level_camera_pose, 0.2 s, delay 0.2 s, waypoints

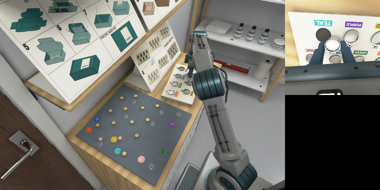R 251 707 765, 0 100 0, -27 0 -96, 36. Base. Camera 763, -3 76 65, 100 4 0
R563677441500600500473500404036 B500500500

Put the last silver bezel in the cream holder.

R568677445500600500457500410026 B500500501
